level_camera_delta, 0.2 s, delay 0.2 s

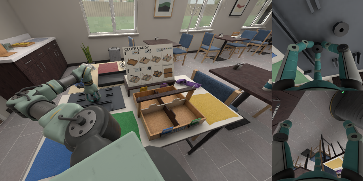R 481 301 -264, 0 100 0, -53 0 85, 142, tips 0 -82 147, 71 41 147, -71 41 147. L -322 517 507, -1 100 -1, -37 0 93, 24, tips 0 20 145, 18 -10 145, -17 -10 145. Base. Head 58 40. Camera 543, 0 64 76, 100 0 0

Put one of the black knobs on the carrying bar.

R500500500500500500500 L500486500500500500485t500485492i479512487m521512487 B500500500
